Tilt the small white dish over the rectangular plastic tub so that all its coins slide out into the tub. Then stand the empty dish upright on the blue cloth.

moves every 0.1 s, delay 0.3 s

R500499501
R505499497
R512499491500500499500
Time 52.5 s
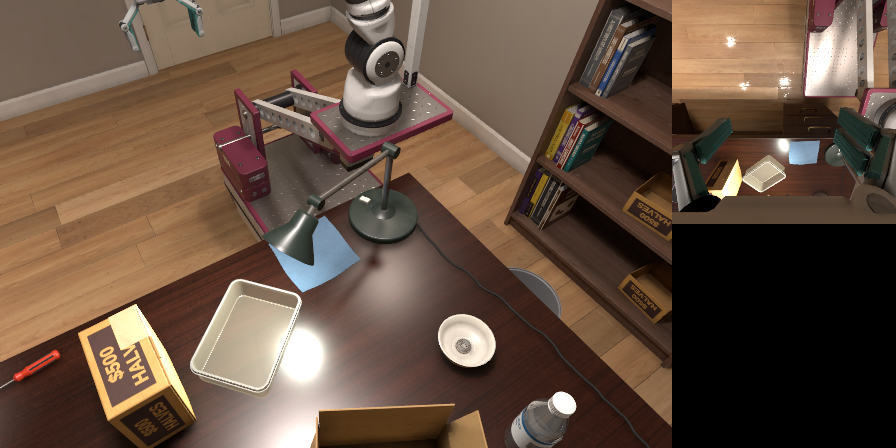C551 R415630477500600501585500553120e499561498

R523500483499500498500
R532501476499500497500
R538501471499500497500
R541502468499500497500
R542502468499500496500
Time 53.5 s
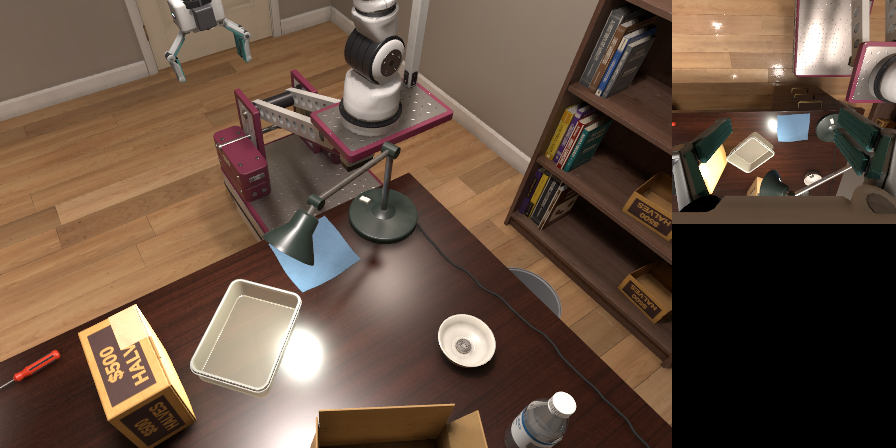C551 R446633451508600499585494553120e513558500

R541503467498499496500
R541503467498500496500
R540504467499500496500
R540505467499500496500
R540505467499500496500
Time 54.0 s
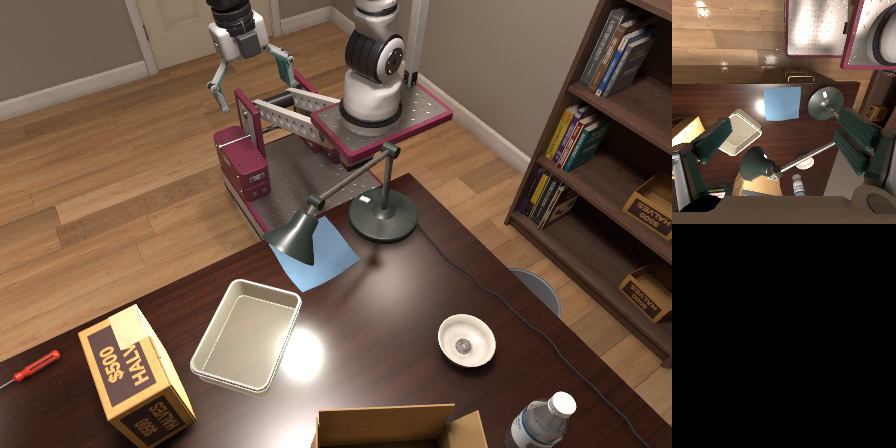C551 R466635433513599497584490554120e516558499

R540505466499499496490
R539507465499499496500
R538509466498500496480
R537511466498500496500
R537512466499500496490e492506477
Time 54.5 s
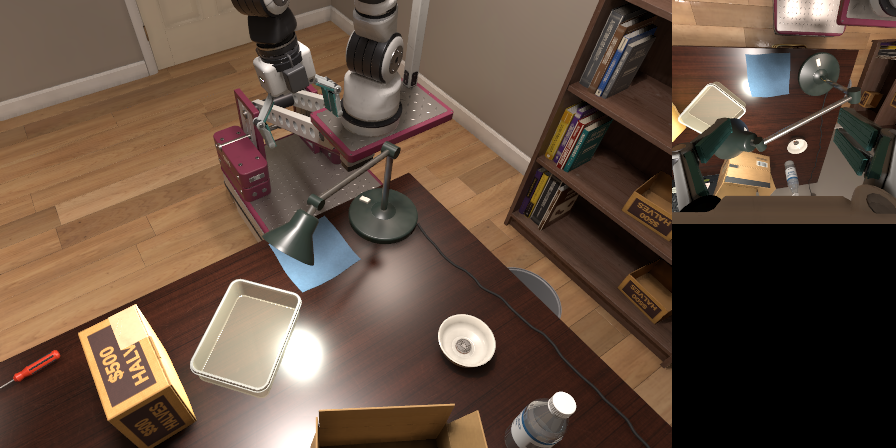C551 R488639414520598496583485554116e516559493

R535515465499500496500
R533518465498500496489
R532520465499500496500
R530522465499501497488
R528526466498501497500
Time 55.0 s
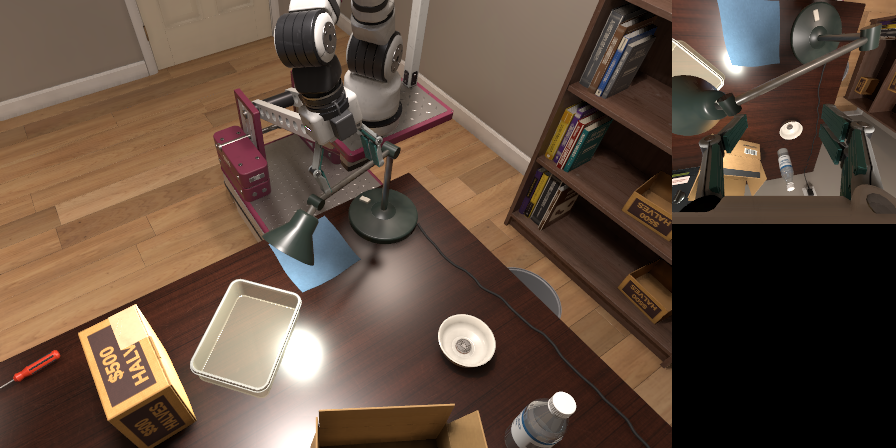C551 R508647393527596495582480554088e512562480

R527528467498500496489
R525530467499500496500
R524532467499500497489
R523533468498501497500
R522535470498501497489
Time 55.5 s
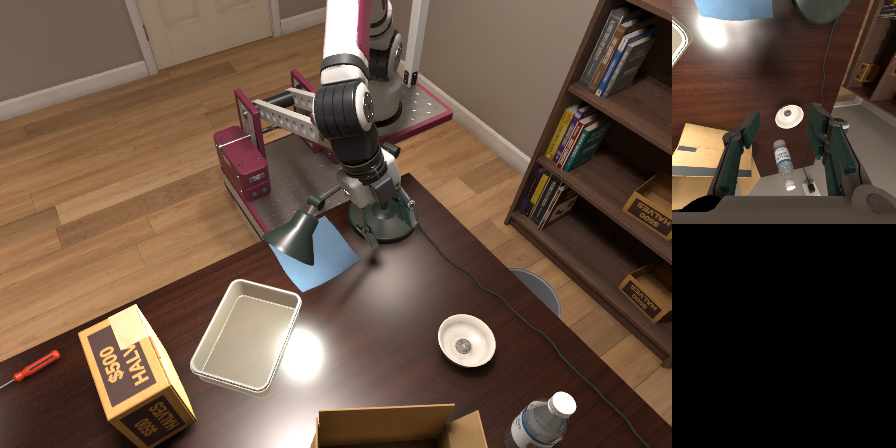C551 R525661374533594494580475554060e510570461

R521536471498500497500
R521537473499500496500
R520538475499501496500
R519539477498501497500
R516532482498500498500
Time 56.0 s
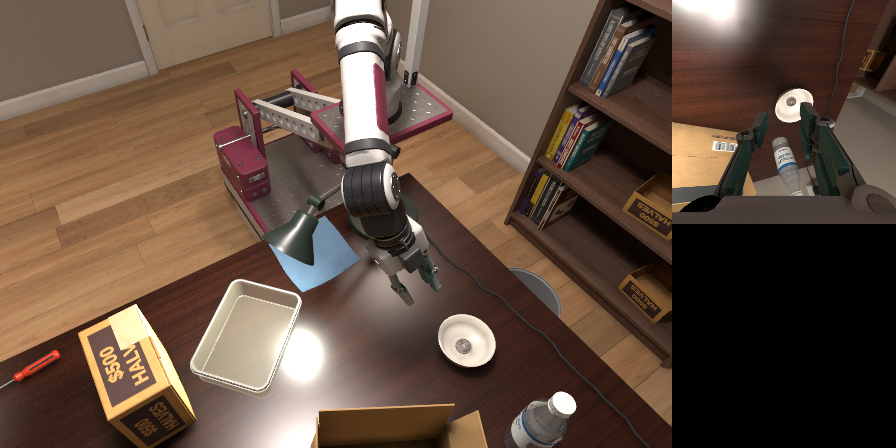C551 R539683355539592493579471554040e511588438

R511523488498500498500
R506513494
hold
hold
R499498501
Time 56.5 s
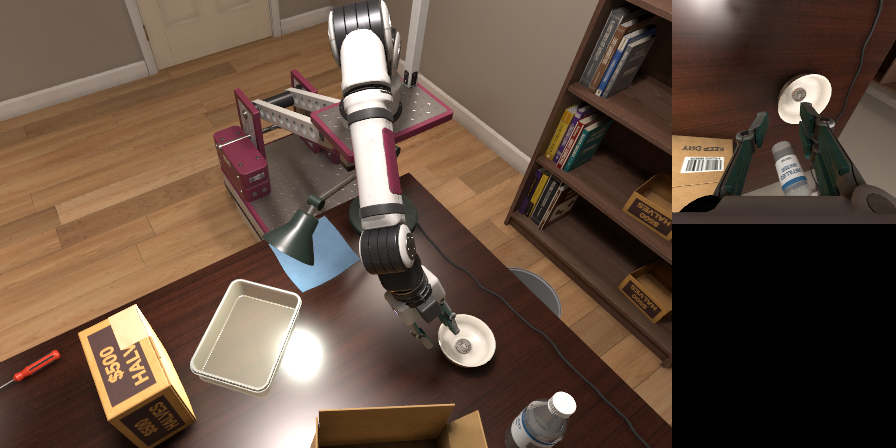C551 R546699346543590491577468555040e512601428

hold
hold
R500497501
hold
R500497502
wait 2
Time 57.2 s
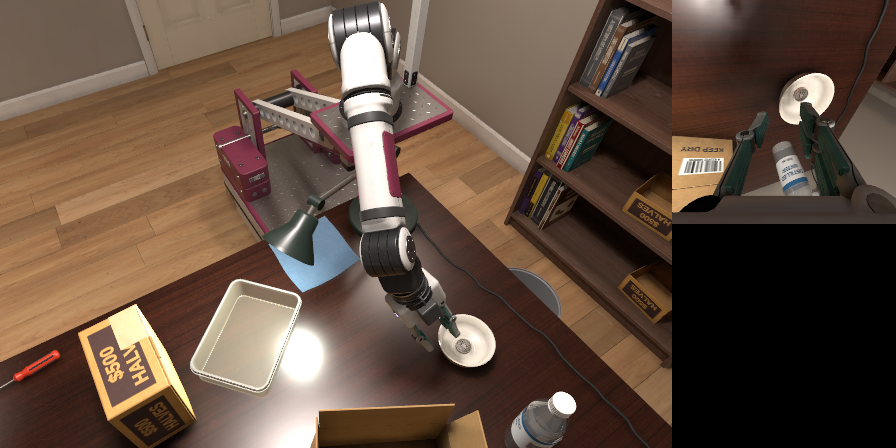C551 R547700346543590491578468555040e512601427

R501502500
R503507499
R506513497
R508518496500501500500
R509520497
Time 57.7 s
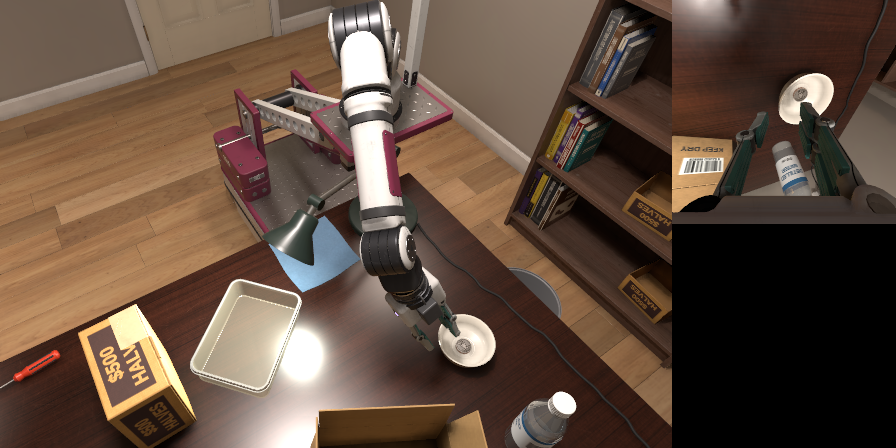C551 R547700346543590491578468555040e512601427

R509519498
R508515499
R506511500
R504507500
R503504500
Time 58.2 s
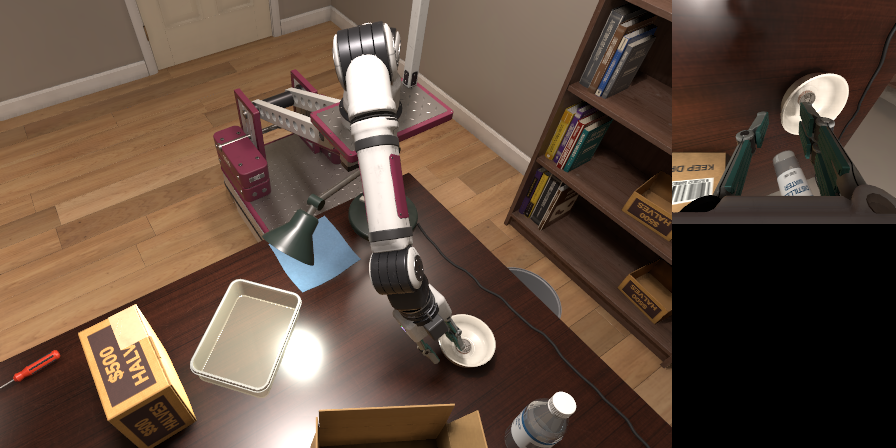C551 R551710344543590491578468554040e514608423

hold
hold
R500498501500500500460
hold
hold
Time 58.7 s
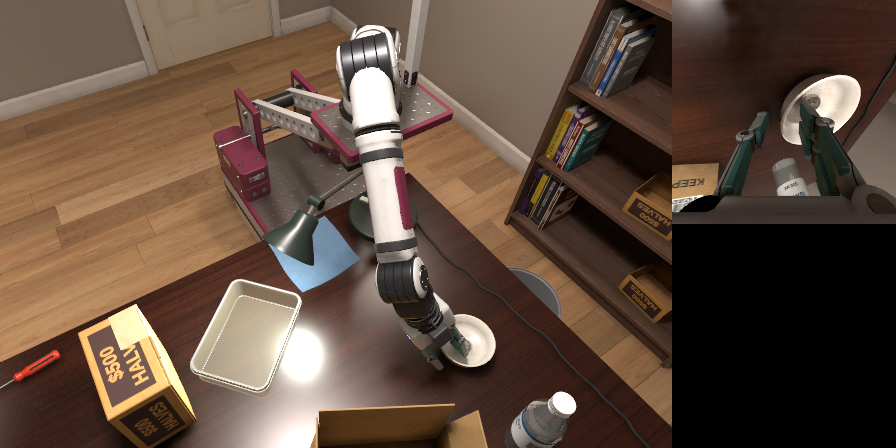C551 R553715343543590491578468554040e515611421

hold
R500497501
R500493501
R500487501
R500480501
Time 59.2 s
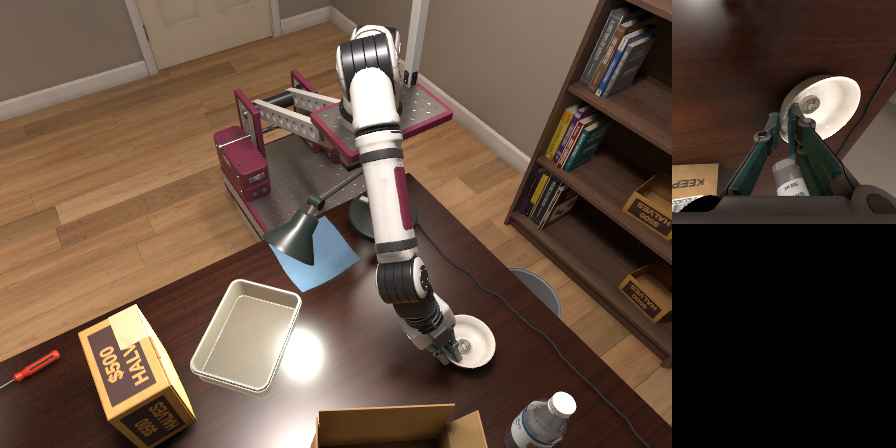C551 R553715343543590491578468554009e515611421

R500477501
R500480501
R500485501
R500491501
hold
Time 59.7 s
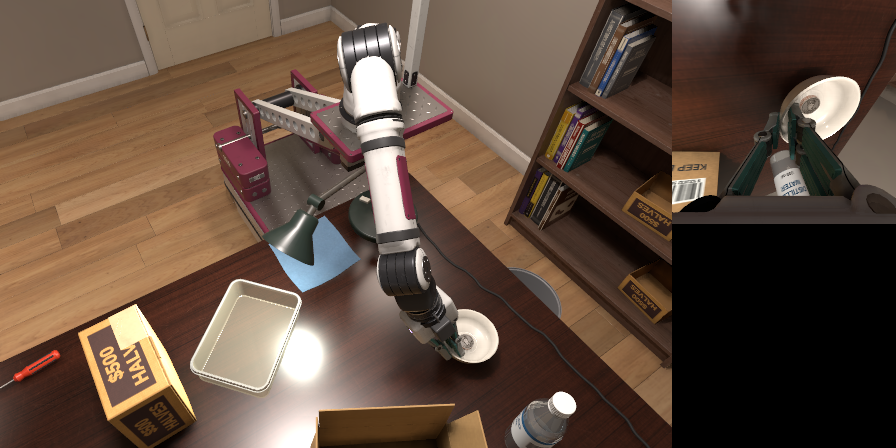C551 R553708343543590491578468554009e516607423

hold
R492496498
R482494495
R468492492500500500500
R458491489500500501500
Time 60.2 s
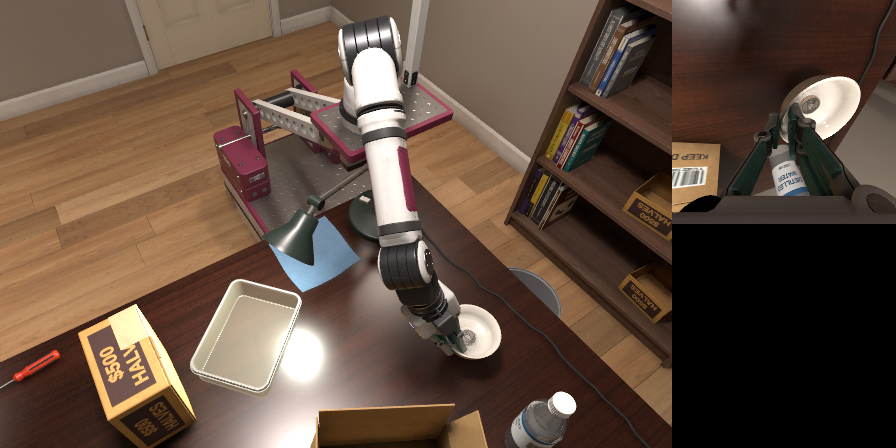C551 R553705343543590491578468554009e515606424

R451490487500499501500
R449491488500499502500
R448493490
R448494491500500502500
R446494495500499503500
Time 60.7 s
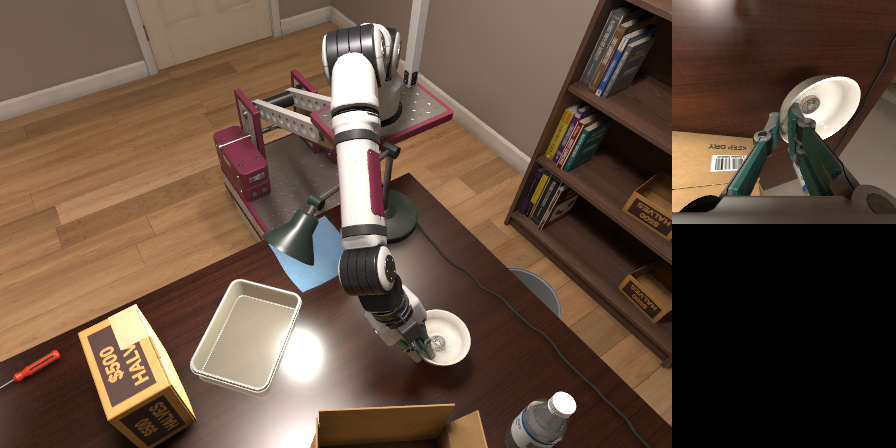C551 R532701338541591491578470555009e506611423

R448494499500499504500
R447494503501500504500
R447492506501500505500
R448491511501499506500
R449488515501499506500
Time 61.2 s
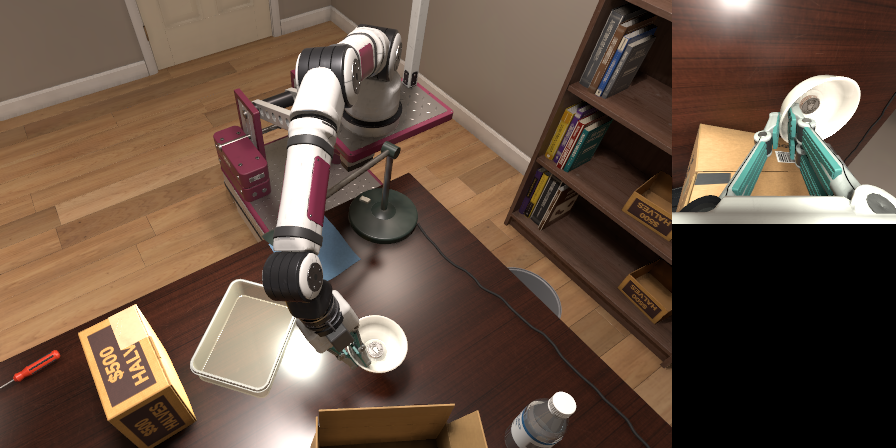C551 R506700335537593492579473555009e498617422

R450486518501500508500
R452486521502500509500
R452487522503499511500
R452488522503499513500
R456489518503499515500
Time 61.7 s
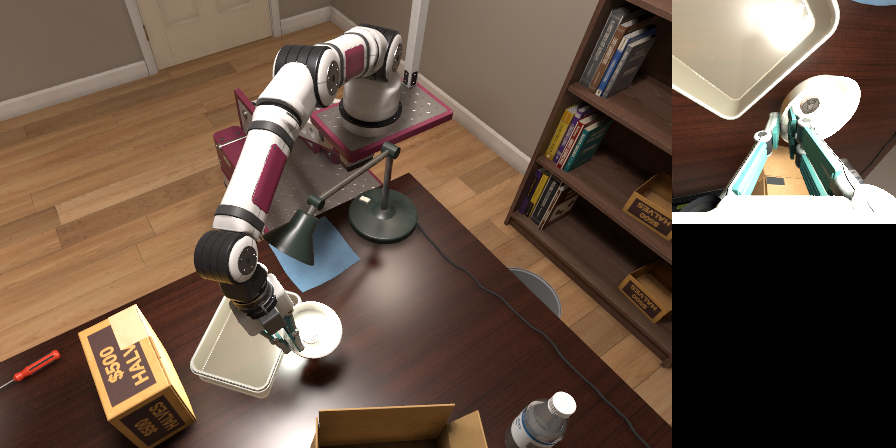C551 R477695341526596495581481555009e489616426

R459490514503499517500
R467491506504499519500
R475491499504499519500
R483492495504499519500
R489492493503499519500
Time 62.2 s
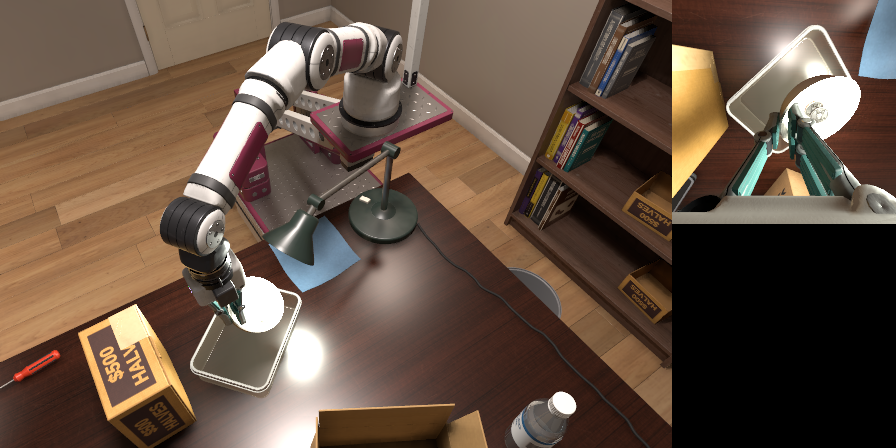C551 R451690352501600501583499556009e487610429

R495492492503500519500
R498493491503500518500
R502493491503499518500
R505494493503500519500
R509495495503500519500
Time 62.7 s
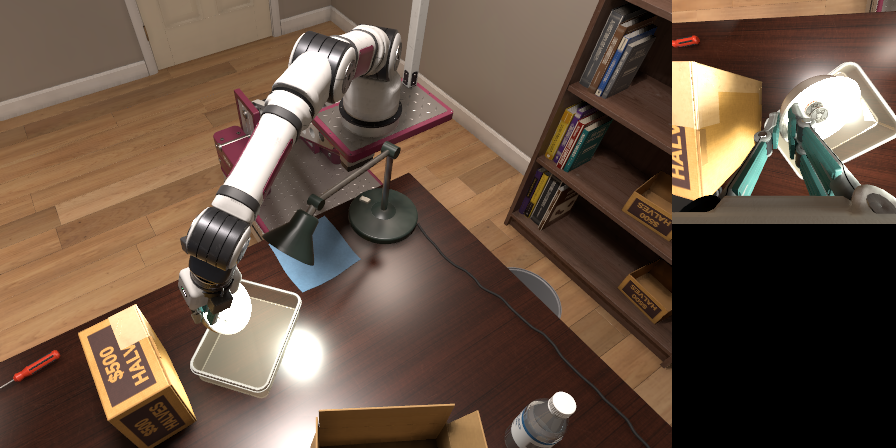C551 R442687350466594508578523558009e497613424

R512496497503500518500
R513496498503500517500
R513496497503500517500
R512497497503500516500
R512499498503499515500
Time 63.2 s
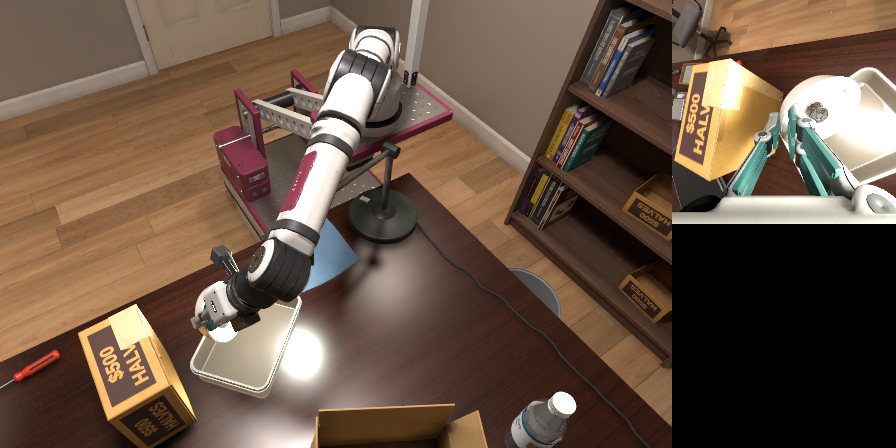C551 R444685346437576513566544561009e512618418

R511499498502499515500
R512500497502500515500
R512501497503500515500
R512502497503499516500
R511502498502498516500
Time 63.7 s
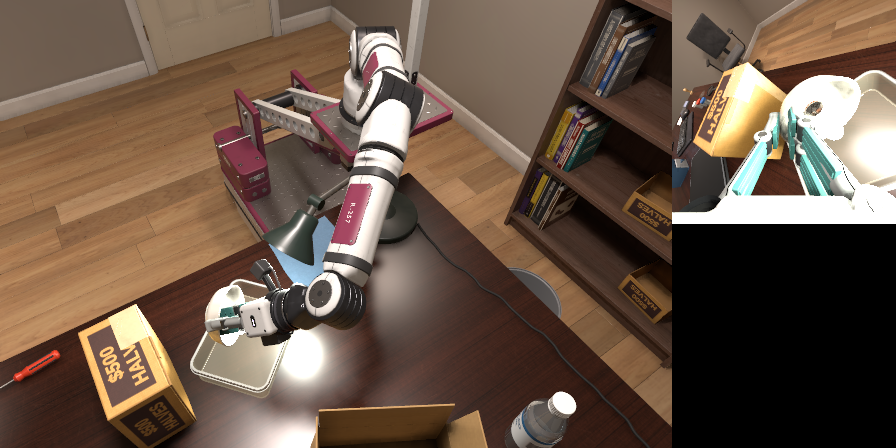C551 R451685343417553516550558564009e526627414

R511502499502498515500
R511503500502498514500
R511503501502498513500
R509502501501498511500
R506500501501498508500
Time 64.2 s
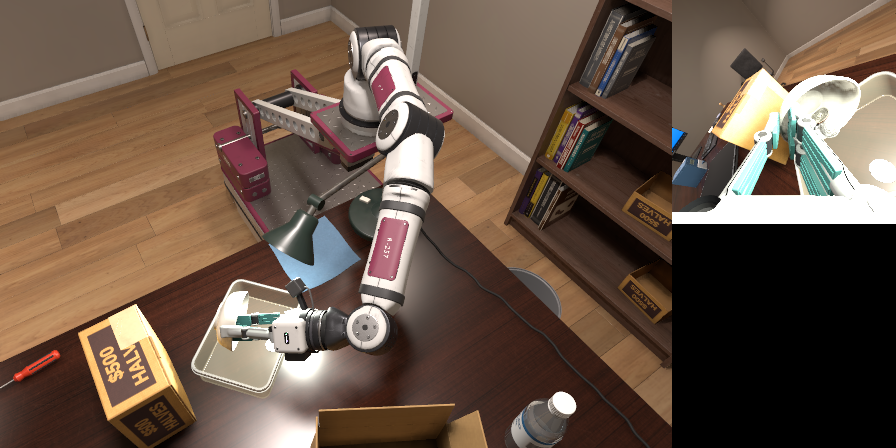C551 R457687341405527516530566568009e535640412

hold
R500498501500500501500
hold
hold
R496496501500500497500
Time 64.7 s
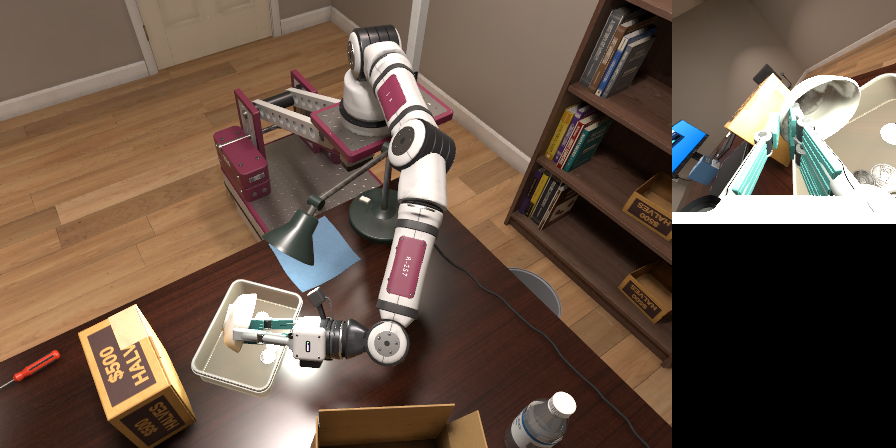C551 R461689341401510513516569571009e541648412

R491494500499500494500
R484491500499500489500
R480490500499500485500
R478489502498500483500
R479489505498500482500
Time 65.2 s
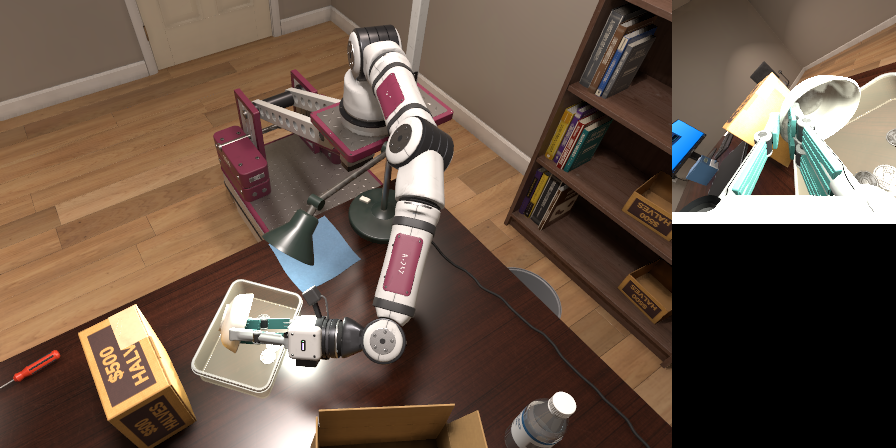C551 R459688341402514513519569570009e539646412

R479488508498500482500
R480489510498500482500
R481490514498500482500
R483491517498501482500
R485492519498501482500
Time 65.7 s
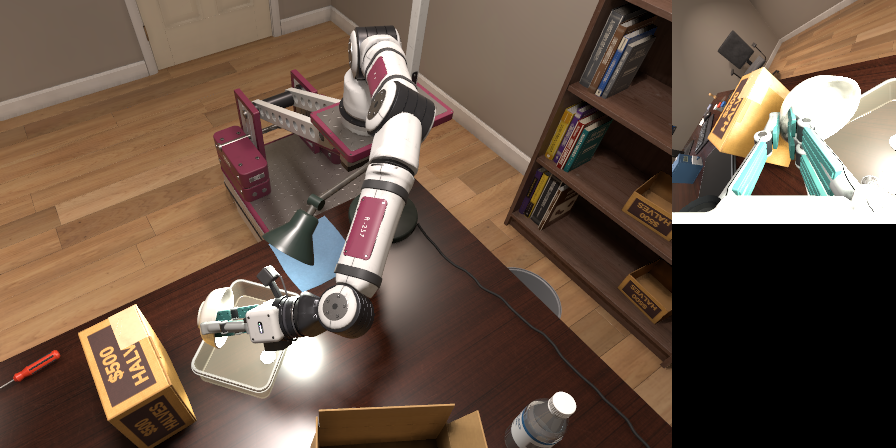C551 R448684342411544513540562568009e528628414

R487494521498501482500
R488496524498502482500
R490497525498502482500
R492499526497502482500
R494500528497502482500
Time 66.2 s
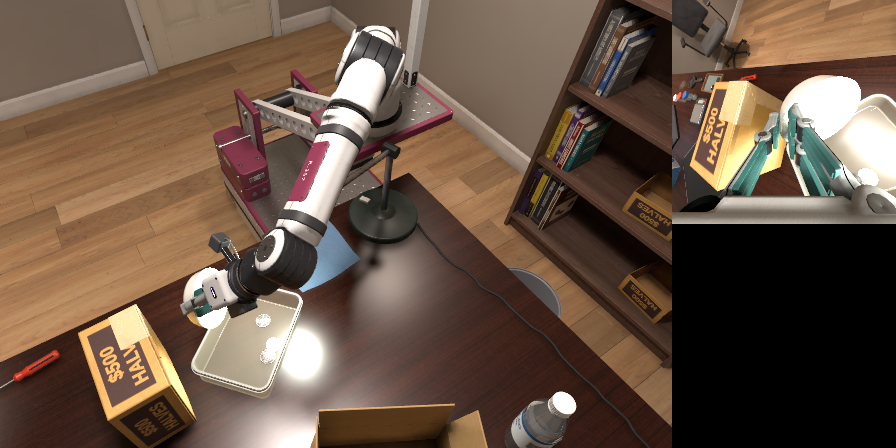C551 R439681352432572511560547564009e514610422

R498502530497502482500
R502503531497503482500
R505505533497503482500
R508507534497502482500
R512508534497502482500
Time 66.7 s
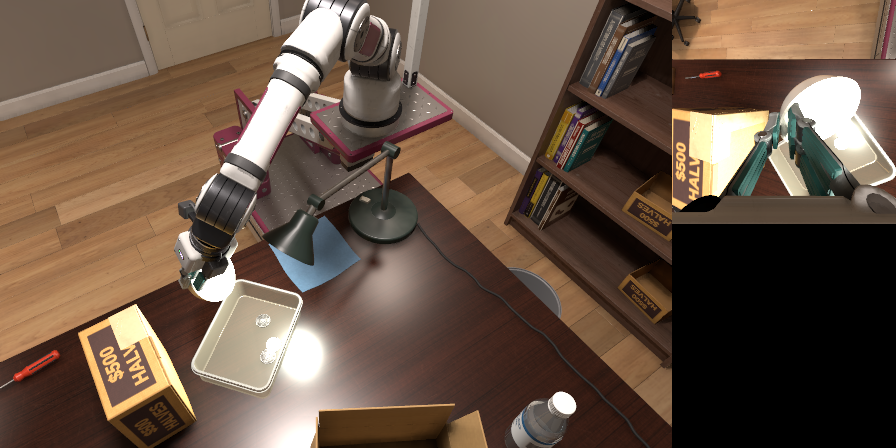C551 R435682366460591508575528559009e500596434

R517510535497503482500
R522512535497503482500
R526514535497502482500
R529515532496502483500
R533516529496503484500
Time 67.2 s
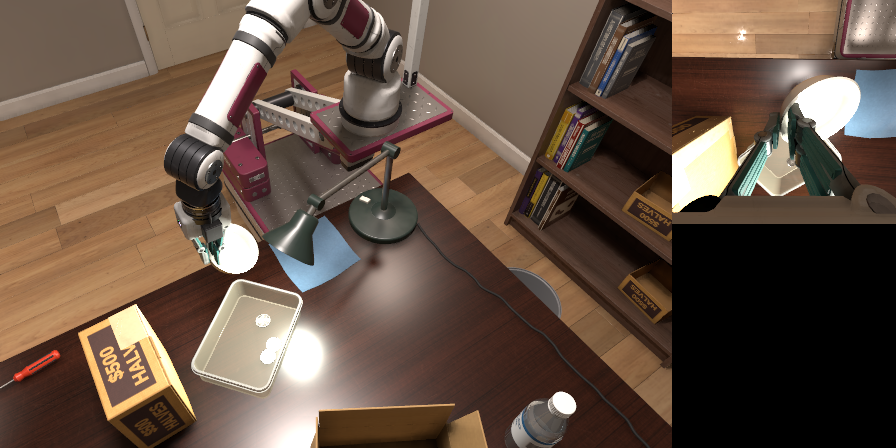C551 R441688384492600502584506554009e489587448

R538518527497503484500
R540520523497502485500
R540521518497502486500
R539522515497502488500
R530520510498501491500
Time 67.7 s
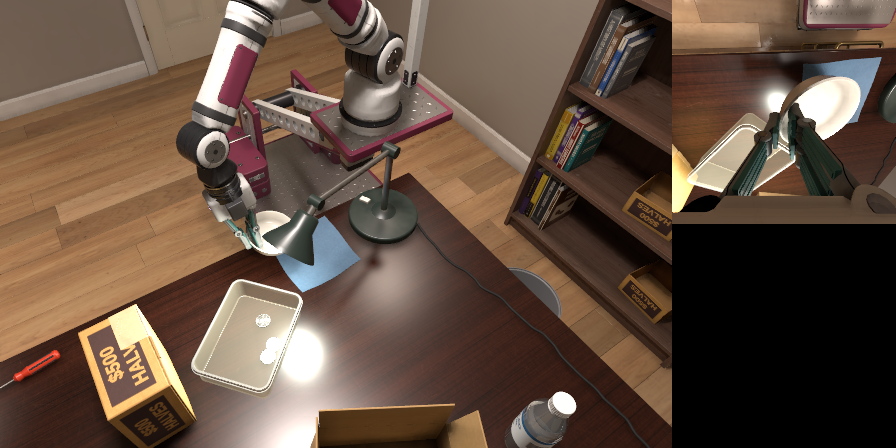C551 R459697400522597494585484551009e482581460

R521518505499500494500
R511516503
R504513502
R500508501
R499505501
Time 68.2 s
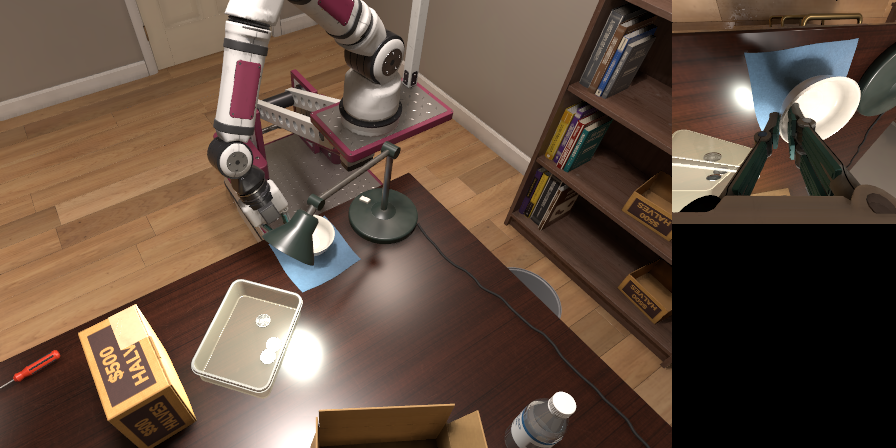C551 R477710406540591488582471550009e476584461

hold
hold
hold
R501499501500500500530
hold
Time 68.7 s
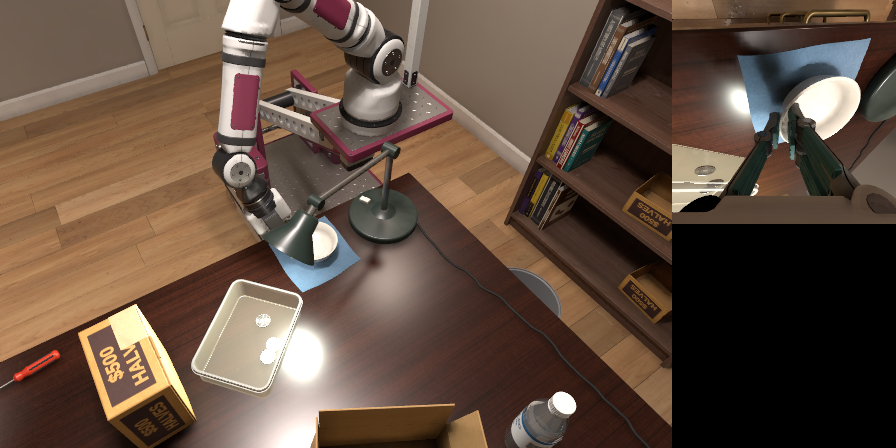C551 R478715406541591488581470550009e473587460

hold
hold
R499497501
R497491502
R494484503
R490476503
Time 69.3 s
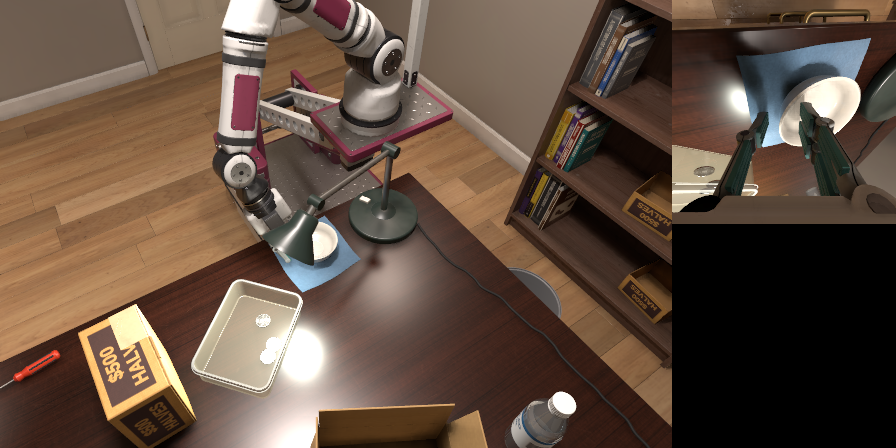C551 R478715406541591488581470550039e473588459

R487470504
R484465505
R484462505500500500520
R484463506
R485465505
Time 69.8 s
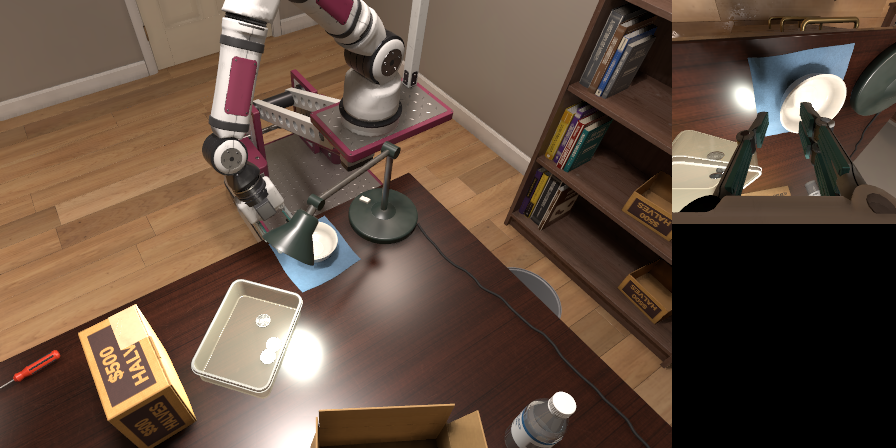C551 R474705407541591488581470550039e476583464

R489474504500500499500
R493481503
R497490502
R499496501
hold
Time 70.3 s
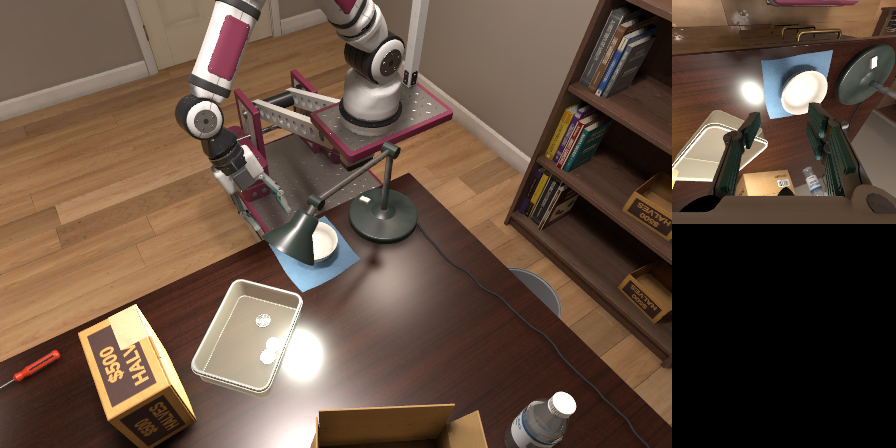C551 R465687410540591488582470550059e480576471

hold
hold
hold
hold
R501498501
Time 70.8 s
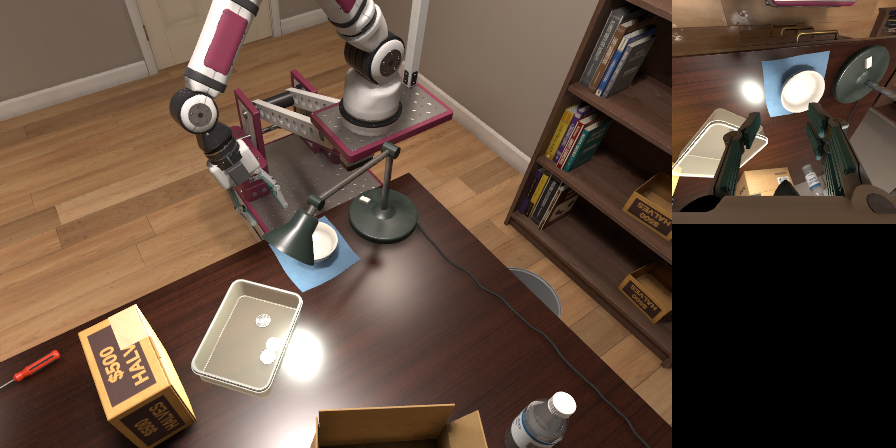C551 R464685410541590488581470549059e481575472

hold
hold
hold
hold
hold
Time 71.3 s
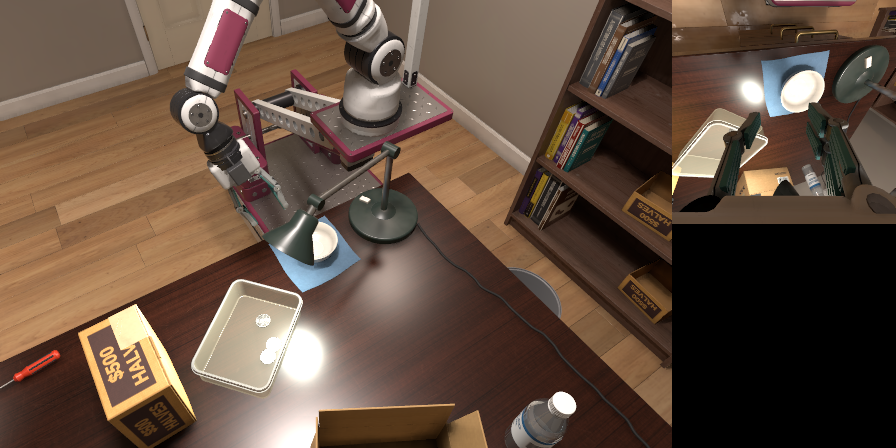C551 R465685410541590488581470549059e481575472

done
